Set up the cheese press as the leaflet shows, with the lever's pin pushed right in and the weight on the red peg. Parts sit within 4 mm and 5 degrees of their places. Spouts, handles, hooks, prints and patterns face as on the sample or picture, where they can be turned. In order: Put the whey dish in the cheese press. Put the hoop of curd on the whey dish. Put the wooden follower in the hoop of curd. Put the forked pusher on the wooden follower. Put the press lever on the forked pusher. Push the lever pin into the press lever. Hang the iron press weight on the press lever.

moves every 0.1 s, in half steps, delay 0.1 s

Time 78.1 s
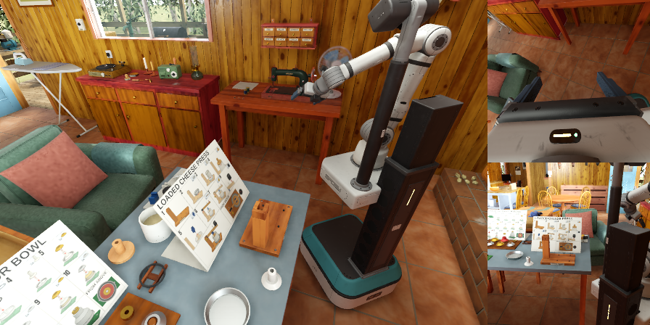C535 R561615543465566567594529520110e667547518

B566508580
B568510578
B565506573
B565507576
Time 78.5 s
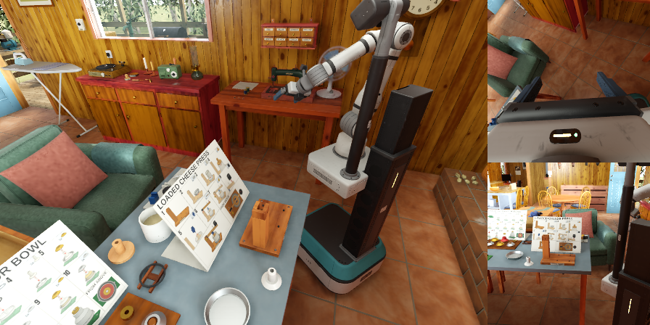C535 R540615548452566558587529539110e650547545

B566509576
B563505571
B562506574
B563509572
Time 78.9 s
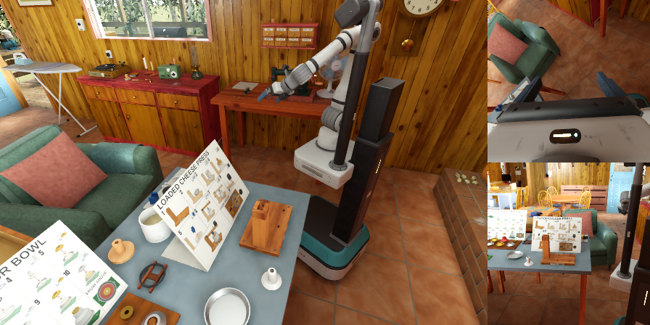C535 R523614548441566547577530556110e627547568

B561505566
B559504567
R506496501 B560507567
B557504564
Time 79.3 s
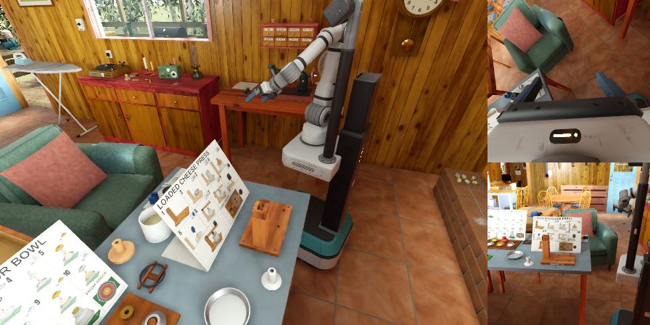C535 R502614544433566534565530570110e602547585

B554503565
B554506562
B551504559
B548503558
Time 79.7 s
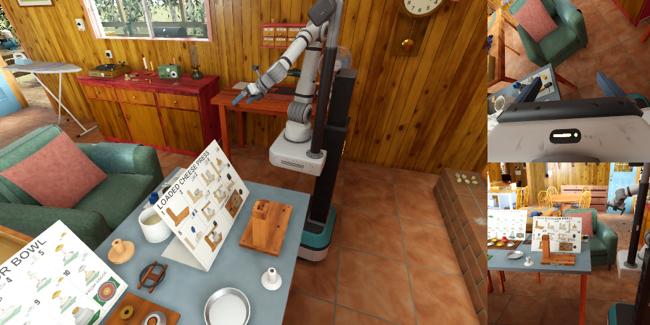C535 R484615538428566523552529580110e578547596

B547505557
B545505555
B542503552
B542505549
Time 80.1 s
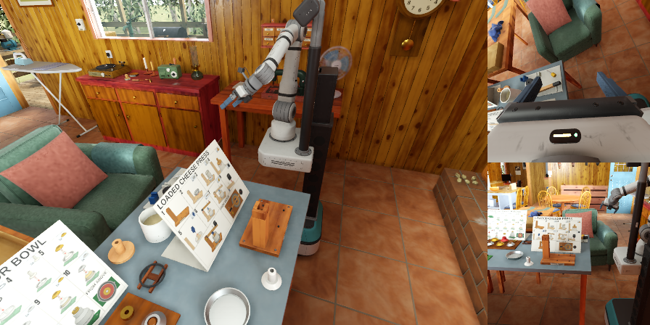C535 R473615531426566511539529587110e556547602

B540505544
B536503541
B534504538
B532504533
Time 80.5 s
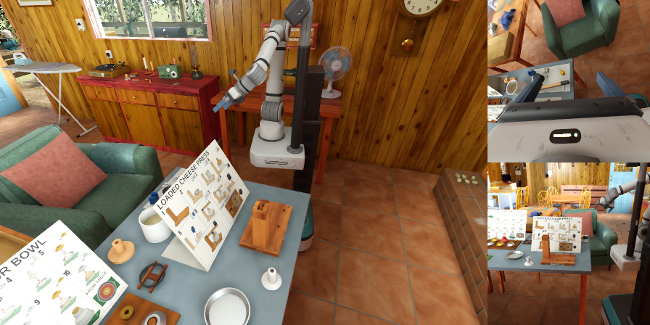C535 R464614523425566501527530592110e538547604

B529503531
R503498504 B526504528
B523504525
B520503522
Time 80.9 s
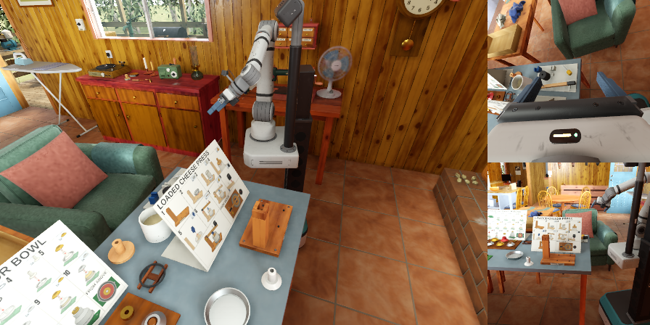C535 R457615516425566494518529594110e524547604

B518504519
B516504517
B513503515
R499500502 B510503511
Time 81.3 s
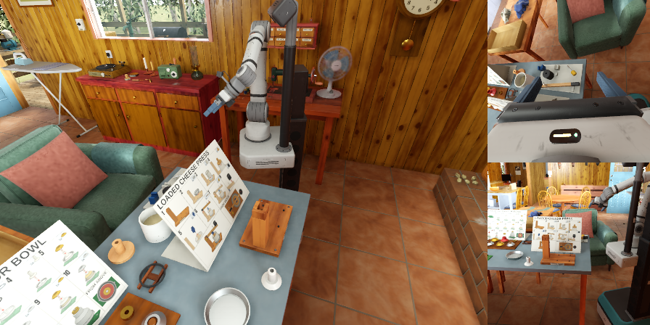C535 R454615513425566491514529595110e517547604

B507503508
B503503506
hold
hold
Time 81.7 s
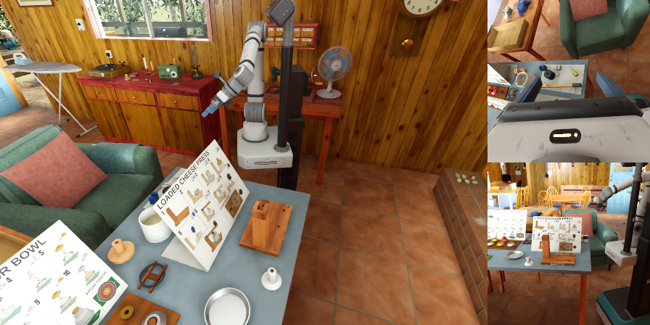C535 R452615512425566490513529595110e515547604

hold
hold
hold
B500500500
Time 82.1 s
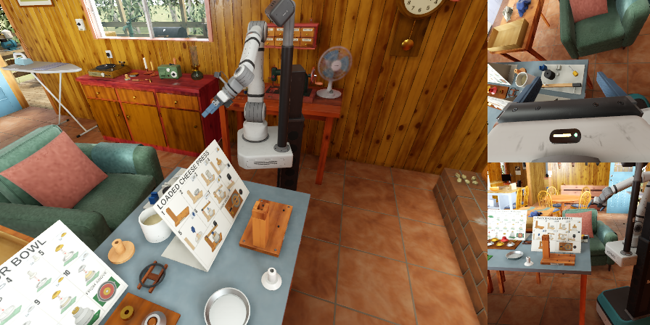C535 R452615512425566490513529595110e515547604

B501500504
B503500512
B506500524
B509500538
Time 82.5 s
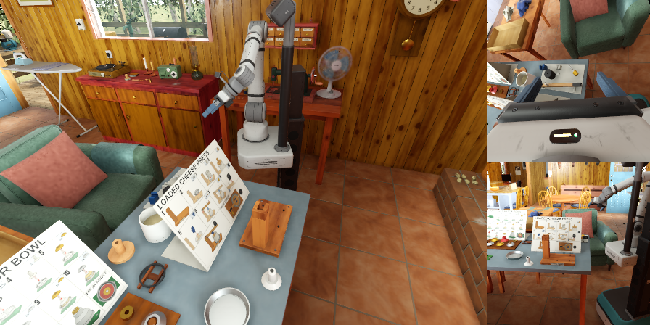C535 R453615511426566489511529595110e514547603

R501500498 B512500552
R501500498 B514500565
B515500575
B516500586
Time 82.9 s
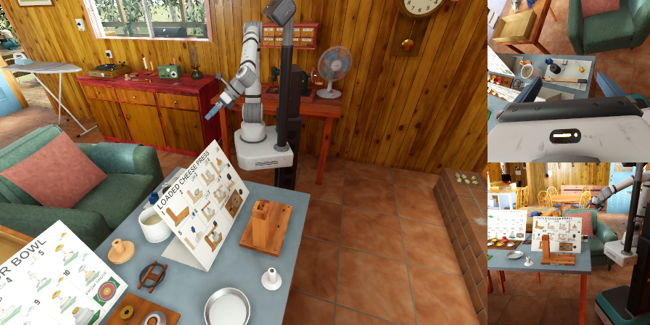C535 R456615502427566480501529596110e506547601

R502500501 B517500597
B519500606
R501500498 B519500611
R502500501500498500500 B519500616
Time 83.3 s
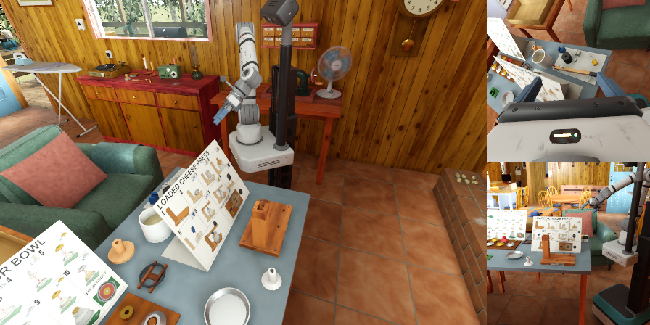C535 R465615489432566467482529594110e495547595

R501500498 B519500619
B519500620
B518500618
B517501612
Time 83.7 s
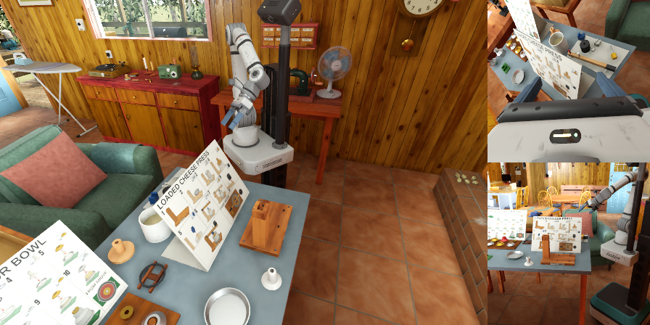C535 R480615477442566452461529587110e484547587

B514499603
B512500595
B512501580
R498504495 B508499564
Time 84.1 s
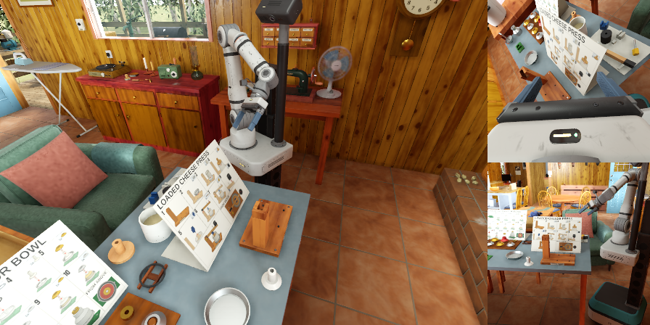C535 R495615470453566441444529578110e478547579

B506499551
R498500499 B503500537
R499500497500502500500
R498498504
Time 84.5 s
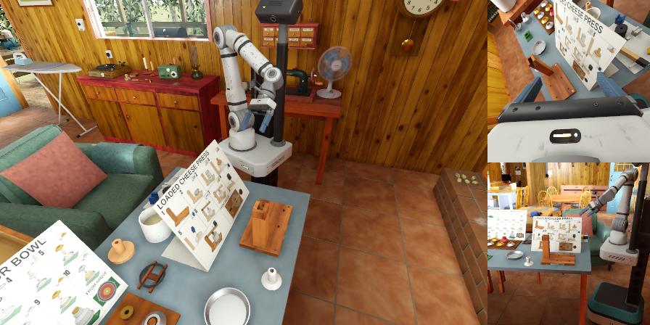C535 R502615468458566437438529572110e476547576

hold
hold
hold
hold
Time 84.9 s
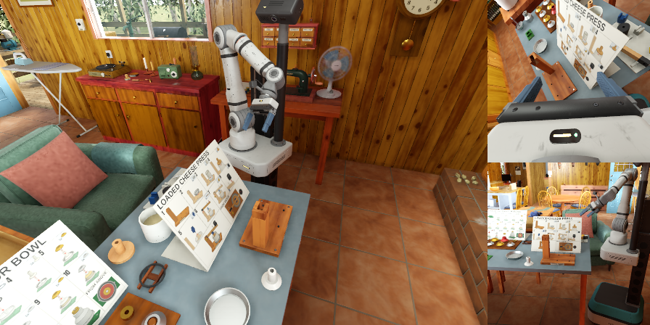C535 R503615468459566437437529572110e476547576

R498500499
hold
hold
hold
R496508486501500498500 B500500500
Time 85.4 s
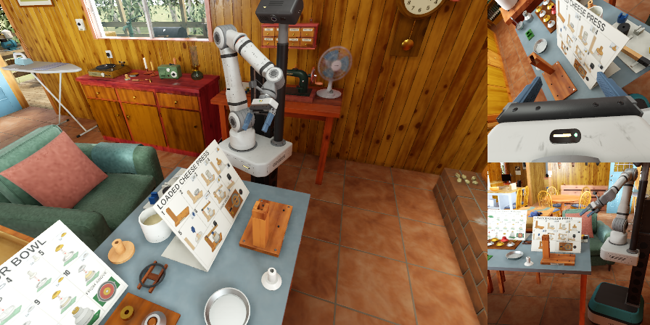C535 R503615468459566437437529572110e476547576

R493516471500502496460
R487528448501502494460
R484538432502502492460
R477546420501502489460
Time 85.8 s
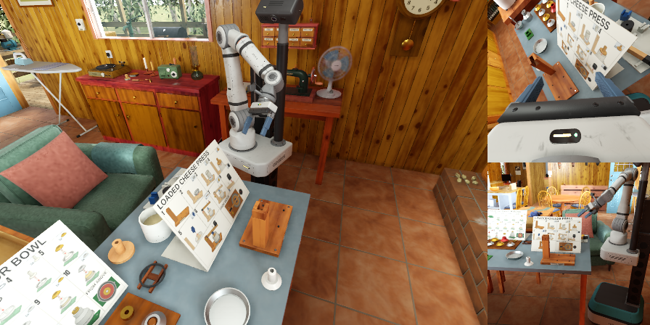C535 R501620459461568438439531573091e483545570

R473548411501504489460
R471548405501504489460
R469548404501504489460
R468548406501502489460
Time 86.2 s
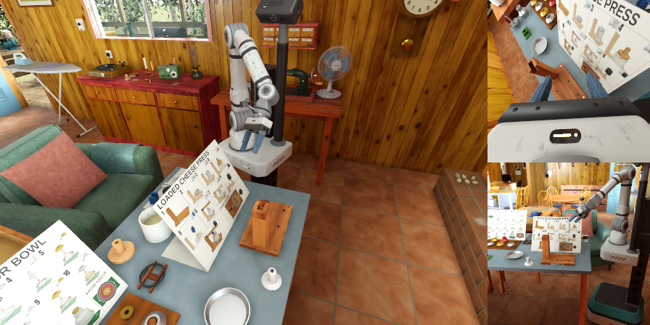C535 R496629442464571440443534575059e492544553

R467546405501504489460
R468546403501504489500
R468546403502504488500
R469544404502504488500
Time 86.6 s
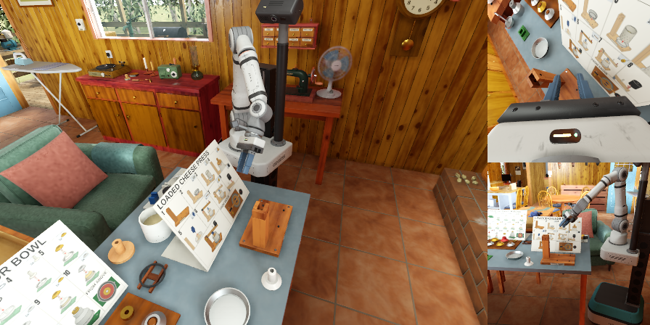C535 R489638423468575442448537577023e495546532

R469544404501504489500
R472546404501504489500
R475546403501504489500
R477546402501504489500
